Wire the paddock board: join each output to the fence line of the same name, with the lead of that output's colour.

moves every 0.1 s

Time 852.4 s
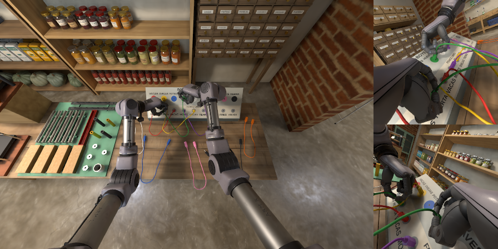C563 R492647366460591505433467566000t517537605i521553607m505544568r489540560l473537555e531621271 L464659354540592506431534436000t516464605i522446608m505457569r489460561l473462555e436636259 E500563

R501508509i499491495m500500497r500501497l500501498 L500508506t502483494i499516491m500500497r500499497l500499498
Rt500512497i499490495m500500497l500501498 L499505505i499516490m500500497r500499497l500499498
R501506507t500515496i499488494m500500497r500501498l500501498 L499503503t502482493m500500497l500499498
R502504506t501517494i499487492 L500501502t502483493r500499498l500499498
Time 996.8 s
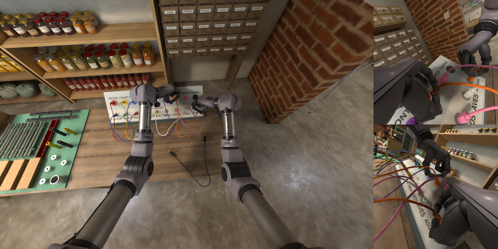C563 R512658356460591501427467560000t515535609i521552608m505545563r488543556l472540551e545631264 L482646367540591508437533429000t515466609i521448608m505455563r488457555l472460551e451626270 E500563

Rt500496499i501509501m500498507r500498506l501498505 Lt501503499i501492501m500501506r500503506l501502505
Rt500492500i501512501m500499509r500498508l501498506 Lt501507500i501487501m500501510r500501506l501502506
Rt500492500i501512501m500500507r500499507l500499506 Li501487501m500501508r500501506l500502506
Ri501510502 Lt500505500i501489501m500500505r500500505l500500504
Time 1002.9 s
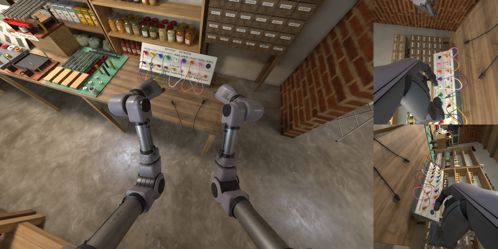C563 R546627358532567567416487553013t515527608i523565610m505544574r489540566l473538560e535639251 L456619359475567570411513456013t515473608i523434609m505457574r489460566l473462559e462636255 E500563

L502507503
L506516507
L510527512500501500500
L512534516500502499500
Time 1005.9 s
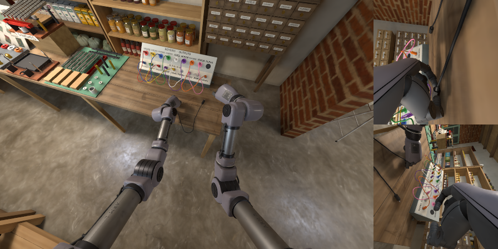C563 R546627358532567567416487553013t515527608i523565610m505544574r489540566l473538560e535639251 L474679386476567570411514456007t515469608i522438609m505457574r489460566l473462559e461628265 E500563

Lt500498500i499505500
hold
L499502499t501499499i500502499
L499501499t501491495i499509495m500500498r500500497l500500498
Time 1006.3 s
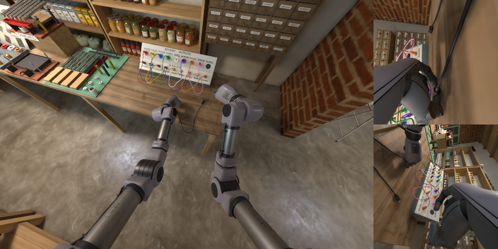C563 R546627358532567567416487553013t515527608i523565610m505544574r489540566l473538560e535639251 L474679386475567570411514456004t515468608i522441609m505457574r489460566l473462559e461628265 E500563

L499496496t503484491i499515490m500500497
L501489494t503482491i499516490m500500497r500500497l500500497
L502482494t503485493i499514492m500500497r500500497
L502480495t503490496i499509496m500500497r500500497l500500498
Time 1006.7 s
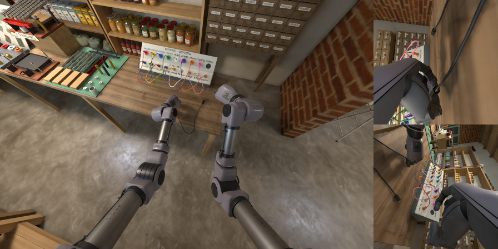C563 R546627358532567567416487553013t515527608i523565610m505544574r489540566l473538560e535639251 L474675384475567570411513456001t514466607i522443608m505457571r489460563l473462556e463630262 E500563

L501479498t503493497i499507497m500500497r500500497l500500498
L500480500m500500497r500500497l500500498
L499486501m500500497l500499498
L500495501m500500497r500499497l500499498
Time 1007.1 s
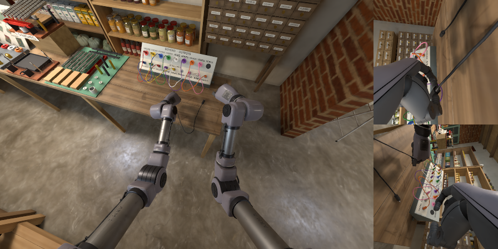C563 R546627358532567567416487553013t515527608i523565610m505544574r489540566l473538560e535639251 L474667384475567570411513456002t515466608i522443609m505457567r489460559l473462554e464631261 E500563

hold
Lm500499498l500499498
Lm500499498r500499499
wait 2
L500499501m500499499r500499499l500499499
hold
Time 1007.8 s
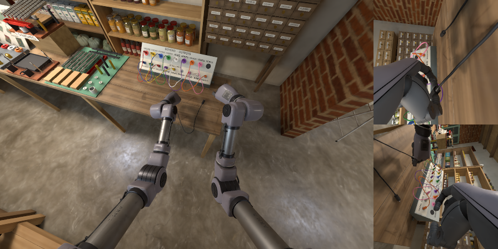C563 R546627358532567567416487553013t515527608i523565610m505544574r489540566l473538560e535639251 L475667384475567570411513456002t515466608i522443609m505455563r488458556l472460551e464631261 E500563

hold
hold
R499510503
R497521506500501500500
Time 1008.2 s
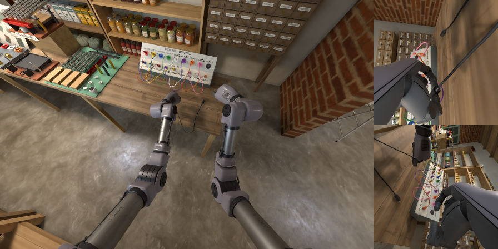C563 R546628359532567567416487553013t515527608i523565610m505544574r489540566l473538560e535640251 L474666384475567570411513456003t515466608i522443609m505455562r488457555l472460551e464631261 E500563

R496533509500502500500
R495541512500502500500
R494547514500502500500
R494546515501502500500
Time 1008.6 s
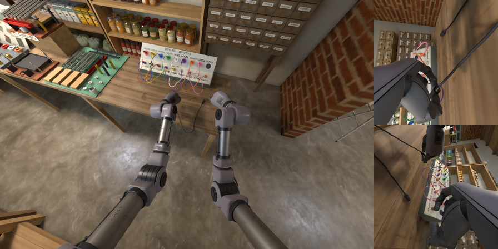C563 R544645364534568566418487556013t515527608i523565610m505544574r489540566l473538560e535642247 L474667384475567570411513456003t515466608i522443609m505455562r488457555l472460551e464631261 E500563

R492546516501502500500
R490544517500502500500
R483537521500502500500
R475531527
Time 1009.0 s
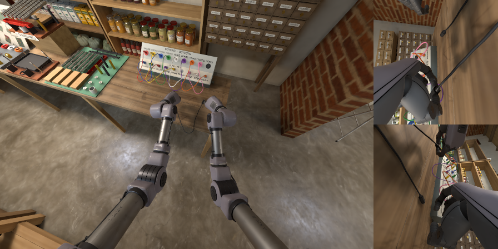C563 R539664372536568565420487558013t515527608i523565610m505544574r489540566l473538560e534640249 L475667384475567570411513456003t515466608i522443609m505455562r488457555l472460551e464631261 E500563

R470522530
R469517530
R478516525
R490517517
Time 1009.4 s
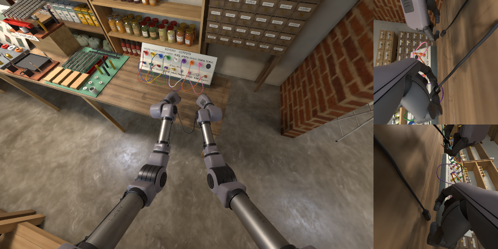C563 R528673384536567565420487558013t515527608i523565610m505544574r489540566l473538560e531631260 L474666384475567570411513456003t515466608i522443609m505455562r488457555l472460551e464631261 E500563

R499517511
R502515508
R502508504
hold
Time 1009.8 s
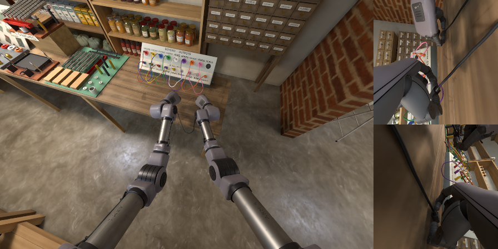C563 R528678387536567565420486558013t515527608i523565609m505544574r489540566l473538560e533626266 L474666384475567570411513456003t515466608i522443609m505455562r488457555l472460551e464631261 E500563

hold
Rt500501500i500499500
R500502500500499499500t500504500i499495500
hold
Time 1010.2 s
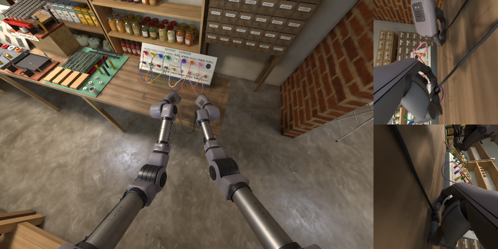C563 R528678388535567566419486558010t515529608i522563609m505544574r489540566l473538560e533626266 L474666384475567570411513456003t515466608i522443609m505455562r488457555l472460551e464631261 E500563

Rt500504500
Rt500503500i499496500
Ri499496501
Rt500503500i499496501
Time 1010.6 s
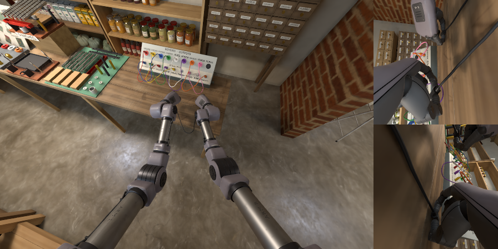C563 R528678388535567566419486557005t515532609i522559610m505544574r489540566l473538560e533626266 L474666384475567570411513456003t515466608i522443609m505455562r488457555l472460551e464631261 E500563

R501501498t501502498i500497498l500500499
R500494495t502510494i499491494m500500498r500500498l500500498
R500487491t503517490i499485489m500500497r500500497l500500497
R506481485t502514494i499488493m500500497r500500497
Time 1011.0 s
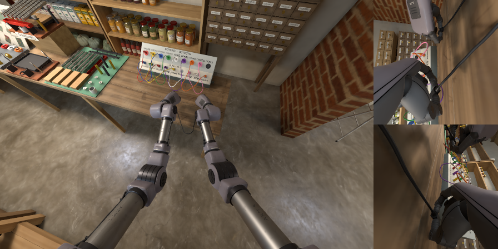C563 R528675385536567565419487557002t515533607i522557608m505544572r489540564l473538557e532629263 L474667384475567570411513456003t515466608i522443609m505455562r488457555l472460551e464631261 E500563

R514480479t502508497i500493497m500500497r500500497l500500498 L499499499
R522480473499500501500m500500497r500500497l500500498 L497496496498500498500
R523480471497499503500t503509496i500492495m500500497r500500497l500500498 L494493492495501496500
R510477475493498507500t502511495i499490494m500500497r500500497l500500498 L491489490494501495500
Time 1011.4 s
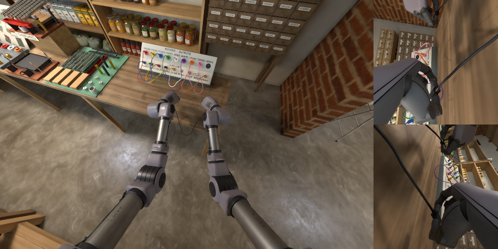C563 R536666373533570564419486557002t515534608i522557608m505544568r489540560l473538555e533638252 L473664382478571567412515456003t515466608i522443609m505455562r488457555l472460551e463632261 E500563

R494474480490498511500t503513493i499488492m500500497r500501497l500501498 L489487489493501494500
R482474486488498513500t503515492i499486491m500500497r500501497l500501498 L486483485490501491500
R476475489487497514500t504517491i499485490m500500497l500501498 L482479480488501489500t503491496i499508496
R474476491487497514500r500501499l500501498 L481478479487502489500t503489495i499510494
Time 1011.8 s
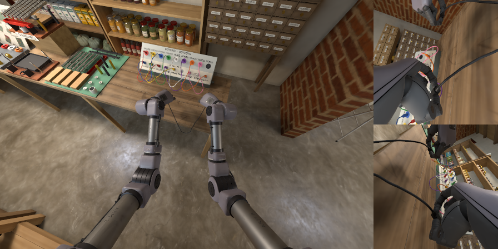C563 R527656367515584551420480557002t515534608i522557608m505544564r488541557l472539552e532638252 L467657374489582556413520454003t515466608i522443609m505455562r488457555l472460551e458634259 E500563

R474476491487497513500t504519490i499482489m500501498 L481478479486502488500t504487494i499512493
R475477491488497513500r500501499l500501499 L481477480486502488500t504485493i499514492
R474477491488498513500t504518491i499484490r500501499 L480477479486502488500t504483491i499515490
R475478491488498513500t505520490i499482488 L481478479487502488500t505481490i499517489
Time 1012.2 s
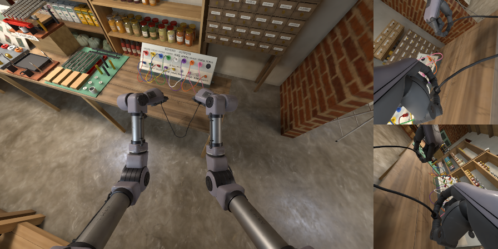C563 R516646362497593536422475558002t513534608i522557609m505545563r488543556l472540551e529633257 L459648364506592539416525452002t515466608i522443609m505455562r488457555l472460551e446635261 E500563

R475477490487498513500t505515492i499486491l500500499 L480478478487502488500
R475478490487497513500t504512494i499489493 L480478479486502488500t505479489i499518488
R474478491488497513500t504508496i499491495 L480478479486502488500
R474478491488497514500t504511495i499490494 L480478479486502488500
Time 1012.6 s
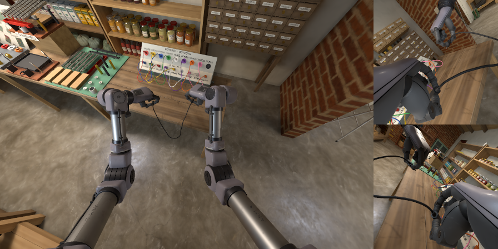C563 R504637357477596518425471560002t514534608i522557609m505545563r488543555l472540550e528629262 L451639354522595520419530449002t514466608i522443609m505455562r488457555l472460551e431633262 E500563

R475478491488497514500t503510495 L481479479486502488500
R476479491488497513500 L482480481487501488500
R477480491488498512500t503509496i500491495 L484482482488501489500
R482486493491498509500 L487486487491501492500
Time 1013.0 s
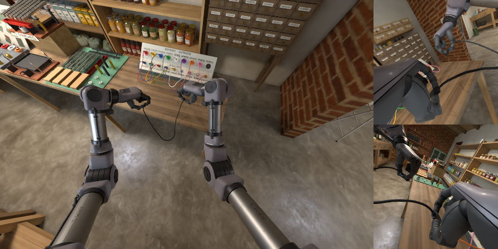C563 R493628353460591501429468563002t515534608i522557609m505545563r488543555l472540550e527625265 L445630345537593503423532445002t514465608i522443609m505455562r488457555l472460551e416630261 E500563

R488491496494499506500 L492491491494501495500t506482490i499518489
R492493497496499505500 L495494493496501496500t506484491i499516490r500499500
R493494497497499504500 L495494494496501496500t505489494i499512493
R496496498498499503500 L496497496t504491496i499509495
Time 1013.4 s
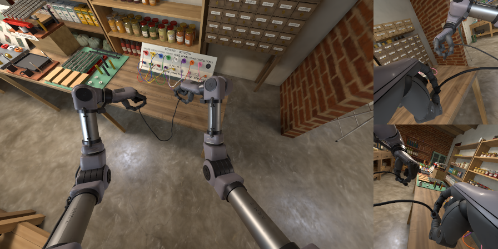C563 R489625351454588495430467563002t515534608i522557609m505545563r488543555l472540550e526623267 L442627342542591496424533444002t515466608i522443609m505455562r488457555l472460551e410628260 E500563

L498499499499500499500
hold
hold
hold
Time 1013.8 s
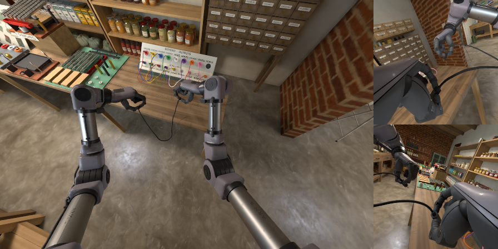C563 R489625351453588494430467563002t515534608i522557609m505545563r488543555l472540550e527623267 L442627342543590496424533444003t516466609i522443609m505455562r488457555l472460551e410628260 E500563

hold
hold
hold
B506501497
B516501493
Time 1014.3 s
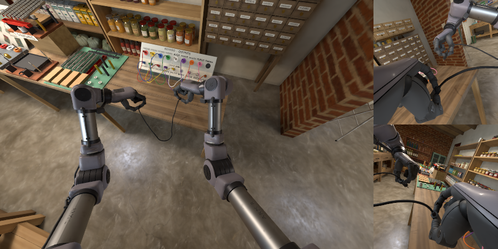C563 R489625351453588494430467563002t515534608i522557609m505545563r488543555l472540550e527623266 L442628342543590496424533444003t516466609i522443609m505455562r488457555l472460551e410628260 E500563

R500499503 B527501488
B538502483
B548503478
B557503474
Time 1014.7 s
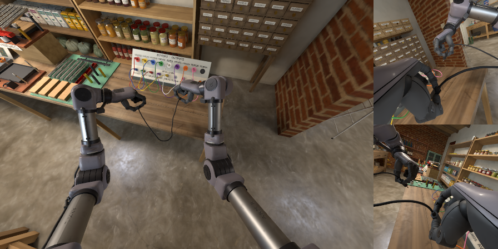C563 R489625351453588495430466563002t515534608i522557609m505545563r488543555l472540550e526623264 L442627342543590496424533444003t516466609i522443609m505455562r488457555l472460551e409628257 E500563

B562503472
B565503470
B565502469
B564502470
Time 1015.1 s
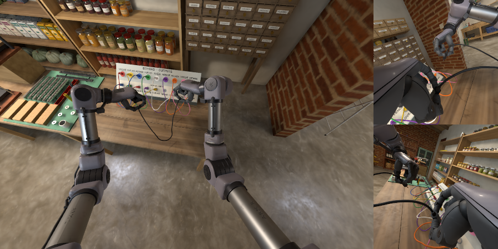C563 R489625351453588495430466563002t515534608i522557609m505545563r488543555l472540550e526623264 L442627342543590496424533444003t516466609i522443609m505455562r488457555l472460551e409628256 E500563

B561503472
R500500500500500499500 B555503475
B547502478
R500501498 B538502482
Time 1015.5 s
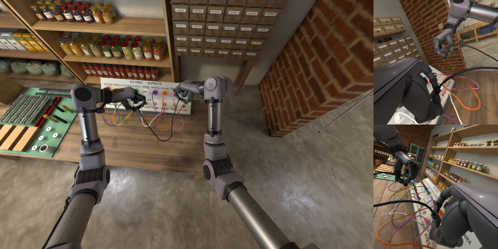C563 R489625351453588495430467563002t515534608i522557609m505545563r488543555l472540550e526623265 L442627342543590496424533444003t516466609i522443609m505455562r488457555l472460551e410628257 E500563

B526502488
B515501493
hold
hold
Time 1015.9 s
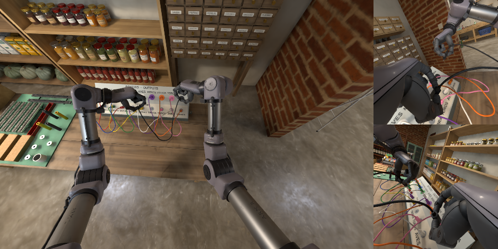C563 R489625351454588494430467563002t515534608i522557609m505545563r488543555l472540550e526623267 L442627342543590496424533444003t516466609i522443609m505455562r488457555l472460551e410628260 E500563

hold
hold
hold
hold
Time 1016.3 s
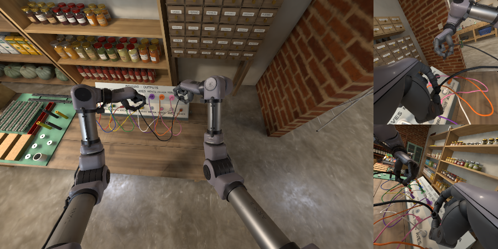C563 R489625351454588495430467563002t515534608i522557609m505545563r488543555l472540550e526623267 L442627342543590496424533444003t516466609i522443609m505455562r488457555l472460551e410628260 E500563

hold
hold
hold
B500501500
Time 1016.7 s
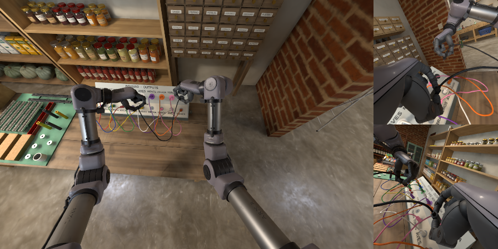C563 R489625351454588495430467563002t515534608i522557609m505545563r488543555l472540550e526623267 L442627342543590496424533444003t516466609i522443609m505455562r488457555l472460551e410628260 E500563

B501505499
B502507499
hold
hold
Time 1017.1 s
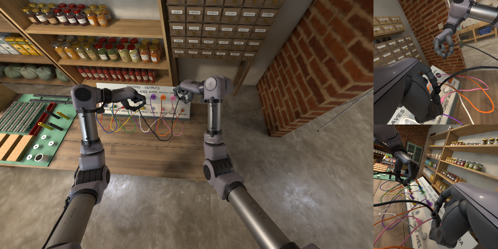C563 R489625351453588495430467563002t515534608i522557609m505545563r488543555l472540550e527623267 L442627342543590496424533444003t516466609i522443609m505455562r488457555l472460551e410628260 E500563

hold
hold
hold
R501508506501501499500 L500513504502500500500
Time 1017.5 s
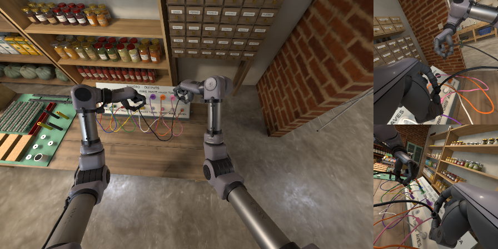C563 R489625351454588495430467563002t515534608i522557609m505545563r488543555l472540550e527623267 L442628342543590497424534444003t516466609i522443609m505455562r488457555l472460551e410628260 E500563

R503518512501503499500 L501527507503501499500
R505526518502504498500 L503535510503501499500
R505530521503504498500i499490494 L502537513503500499500
R504526520502503498500 L502533515503500500500t502488494i499511494
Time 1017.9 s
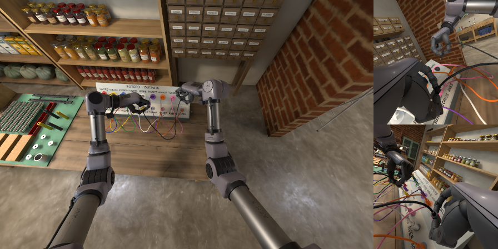C563 R491636359456590499432467566002t515534608i522557609m505545563r488543555l472540550e529623268 L443643347544590500424537446003t516466609i522443609m505455562r488457555l472460551e413630259 E500563

R503522517501502499500t503512495i499488493 L502528515t502486493i499513493
R502517515t503514493i499487491 L503524515t503484491i499514491
R501513513t504516492i499485490 L502523515t503482490i499517489
R500507507t504518491i499483488 L502520513t503484492i499515491
